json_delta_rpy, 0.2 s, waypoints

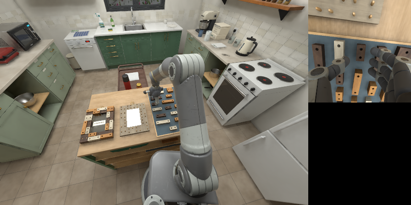R 632 177 82, 3 1 -100, 95 31 3, 49, tips 0 -38 176, 30 35 178, 0 35 178, -30 35 178. Base. Camera 16 160 814, 63 3 -78, 4 -100 0

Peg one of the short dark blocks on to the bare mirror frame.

{"arm": {"position": {"x": 2.9, "y": 7.3, "z": -8.2}, "rotation": {"roll": 0.0, "pitch": -0.4, "yaw": -2.4}, "grip": 0.33, "thumb": {"thumb_x": 0.0, "thumb_y": -0.2, "thumb_z": 0.3}, "index": {"index_x": 0.0, "index_y": 0.4, "index_z": 0.5}, "middle": {"middle_x": 0.0, "middle_y": 0.2, "middle_z": 0.5}, "ring": {"ring_x": 0.0, "ring_y": 0.2, "ring_z": 0.5}}, "base": {"forward": -0.1, "left": 0.0, "turn_left": 0.1}}
